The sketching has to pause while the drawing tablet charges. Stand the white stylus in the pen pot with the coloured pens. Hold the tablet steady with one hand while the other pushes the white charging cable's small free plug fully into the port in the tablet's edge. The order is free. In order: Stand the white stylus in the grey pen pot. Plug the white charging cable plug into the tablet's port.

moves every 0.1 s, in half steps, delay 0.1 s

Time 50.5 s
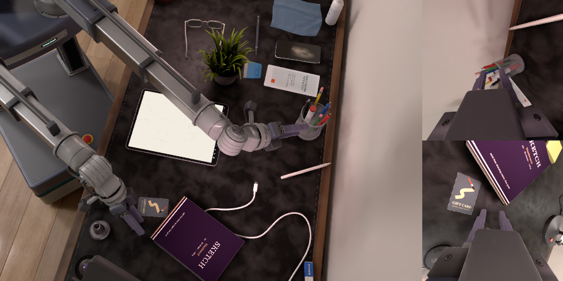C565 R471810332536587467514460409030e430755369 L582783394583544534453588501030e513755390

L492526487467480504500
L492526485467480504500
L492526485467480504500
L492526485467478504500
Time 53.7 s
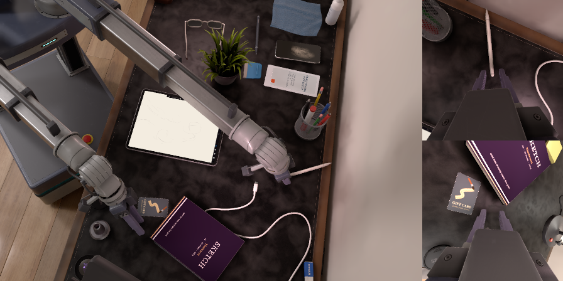C565 R471810332536587467514460409030e430755369 L574815371533594510529500404030e535755381

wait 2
L498498500
R498504500e500506500 L498504500e500506502
R498510500e500512500 L498510500e500512502
R498512500e500514500 L498510502e500514502
hold
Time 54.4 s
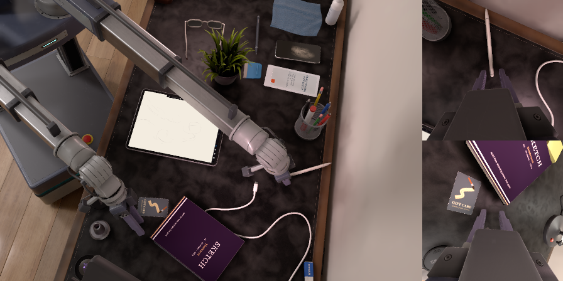C565 R471812332536587467514460409030e430757369 L574816370533594510529500404030e535757381

hold
R500496502 L500496500
hold
hold
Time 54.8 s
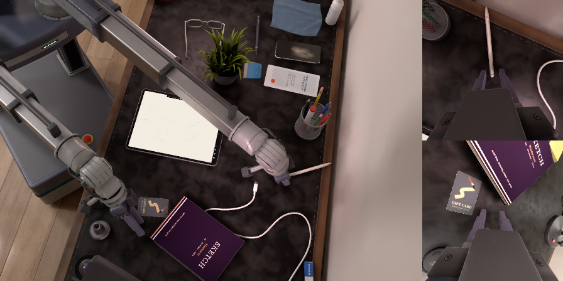C565 R471813332536587467514460409030e430758369 L574817371533594510529500404030e535758381

L501498504498500502500
L503500506497500504500
L503502506497500506500
L500502502497500506500
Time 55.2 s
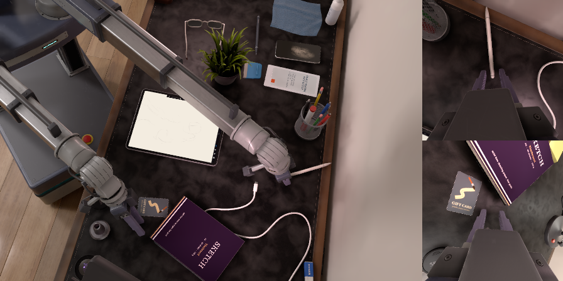C565 R471813332536587467514460409030e430758369 L575817371531594509529500404030e537758382

hold
hold
hold
L498498500500500500470
hold
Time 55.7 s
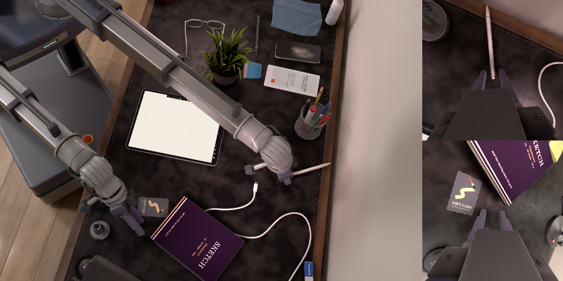C565 R471812332536587467514460409030e430758369 L575817371529595508529500404030e538758383

hold
hold
hold
hold
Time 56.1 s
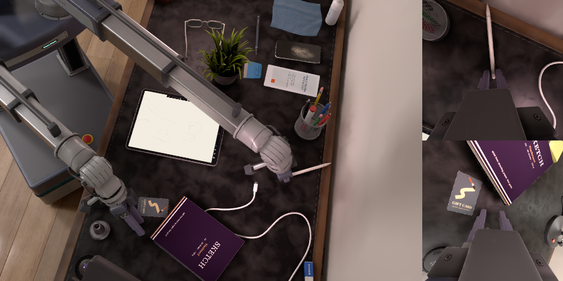C565 R471812332536587467514460409030e430758369 L575817372529595509529500404015e538758383

hold
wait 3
R498496500 L502496498
R498490500e500492500 L502490498e502492498
R500484500e500486500 L500484500e502486498
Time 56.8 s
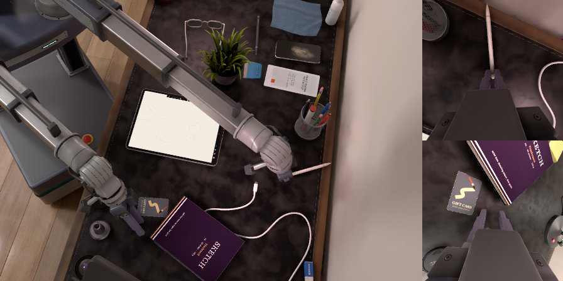C565 R471812332536587467514460409030e430757369 L575817371529595508529500404008e538757383

L498486500
hold
hold
hold
hold
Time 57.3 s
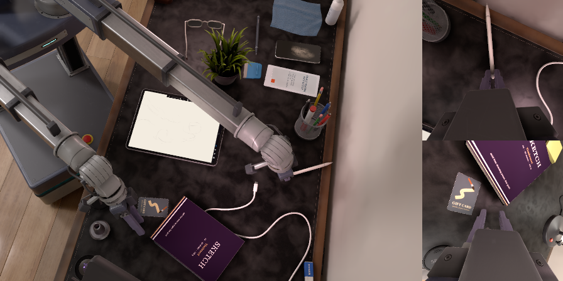C565 R471811332536587467514460409030e430756369 L575816371529595508529500404008e538756383

L494492501508506499500
L488490502517510496500
L483484504525514495500
L483480508529518494500
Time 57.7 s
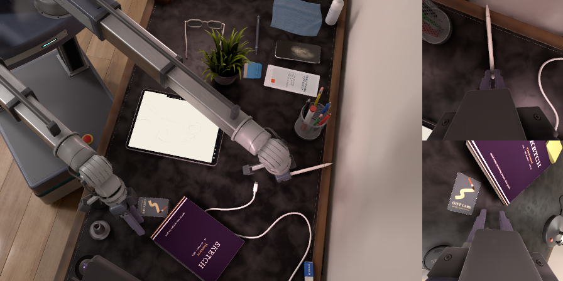C565 R471811332536587467514460409030e430756369 L574815371531594514524507403008e537756381

L485476510533518494500
L484472512533518494500
L488470515535518495500
L490466517535518495500
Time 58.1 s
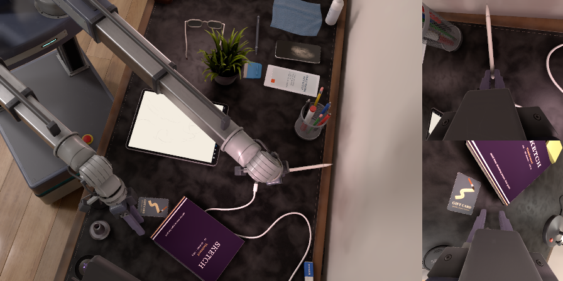C565 R471811332536587467514460409030e430756369 L571811373537588529514525404008e530756373

L490462517535516495500
L491460519535516495500
L493458521535514497500
L495454522535514497500
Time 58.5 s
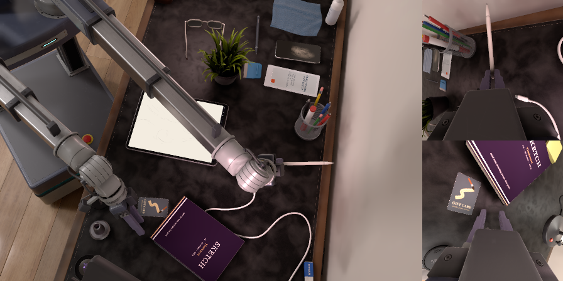C565 R471811332536587467514460409030e430756369 L569804377546576546503550414008e525756368

L495452524537514497500
L495448524537514497500
L495446524537512497500
L497444524536510499500
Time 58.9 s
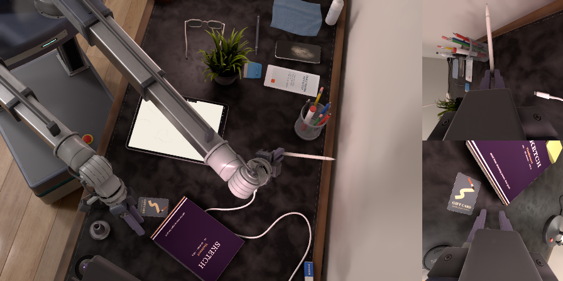C565 R471811332536587467514460409030e430756369 L569796381551564557497568427008e520756365

L499444524536508499500
L497442526538508501500
L497440526538508501500
L497440526538508503500
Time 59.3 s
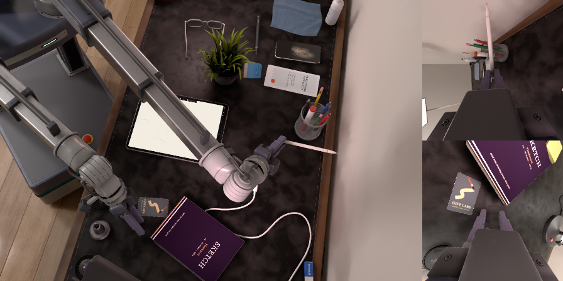C565 R471811332536587467514460409030e430756369 L568784387556544570492587451008e517756363

L497440524538506503500
L497440524538504505500
L497440524537504507500
L497442524537502507500
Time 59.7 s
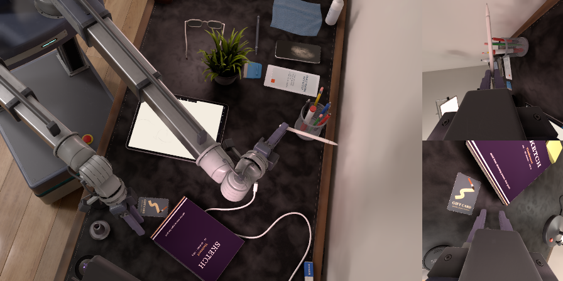C565 R471811332536587467514460409030e430756369 L568774391558529576488596473008e516756363

L495442524537500509500
L497444522537500511500
L497446520537500513500
L499448520537498513500
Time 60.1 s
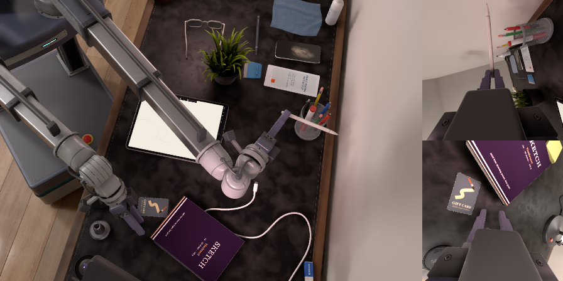C565 R471811332536587467514460409030e430756369 L568763395558511581482598499008e516756365

L500450518534498515500
L502452518534498517500
L502456516534496517500
L504460515532496518500
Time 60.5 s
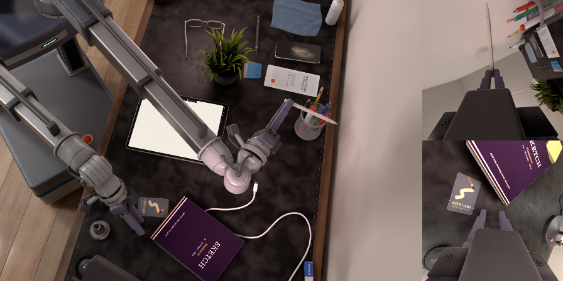C565 R471811332536587467514460409030e430756369 L568753400557495582470592526008e516756367

L504464513532496520500
L507466511531496522500
L509468509531494522500
L509472509529494524500
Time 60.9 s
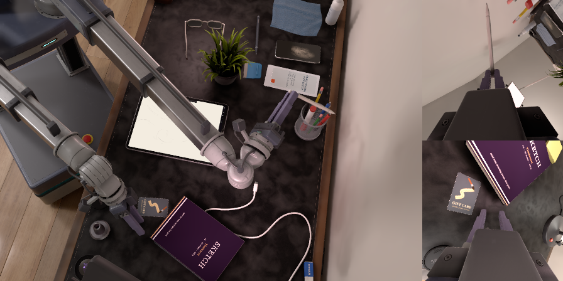C565 R471811332536587467514460409030e430756369 L570746402555484582456578545008e518756370

L511476508529496526500
L513480506527498526500
L516484502527498528500
L518488500525496528500
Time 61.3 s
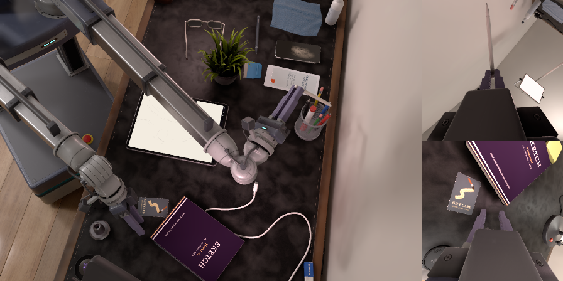C565 R471811332536587467514460409030e430756369 L572742403557478579442558557008e520756372

L521490497525498528500
L523494495524500530500
L523498493522500531500
L523500493522500531500
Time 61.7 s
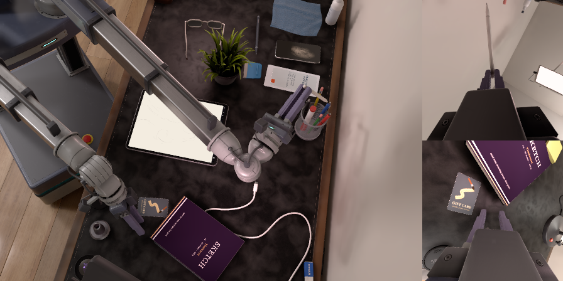C565 R471811332536587467514460409030e430756369 L577741402560476576432534565008e522756373

L519502491517502524500
L515502492513502520500
L511502493508502513500
L506500497505502509500
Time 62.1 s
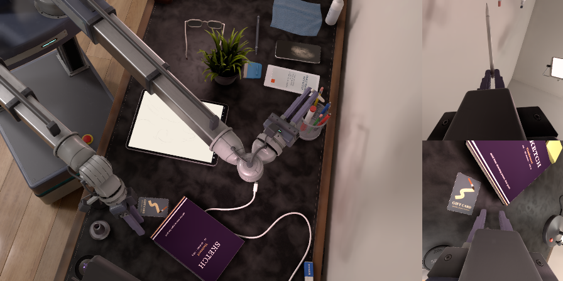C565 R471811332536587467514460409030e430756369 L581742400565478573428513568008e524756373

L502498498503500504500
L500498500502500502500
hold
hold
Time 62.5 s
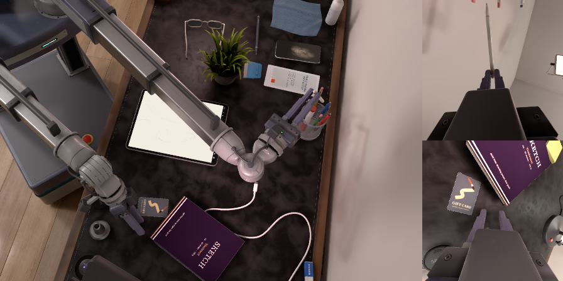C565 R471811332536587467514460409030e430756369 L582743400566478572428510569008e524756373

hold
hold
hold
L496496501
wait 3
L503510506496498503500
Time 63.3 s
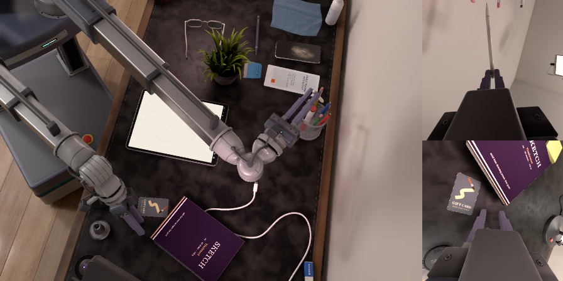C565 R471811332536587467514460409030e430756369 L582743400566478572428510569008e524756373

L511524512489498509500
L516538518484500512500
L517546521482500516500
L517552524481500518500
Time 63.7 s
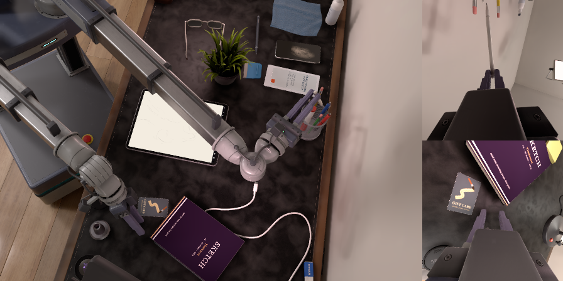C565 R471811332536587467514460409030e430756369 L584747402566486574427511568008e525756374

L519552525479500517500
L519554525479500517500
L519552523479500517500
L519552525479500517500
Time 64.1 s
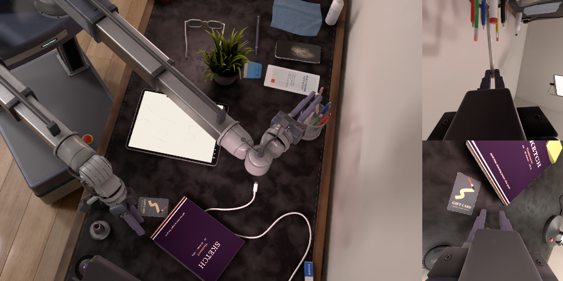C565 R471811332536587467514460409030e430756369 L588759406567504574426510566008e529756378

L521552527479500517500
L521552525479500517500
L519550523481500518500
L515542522484500514500
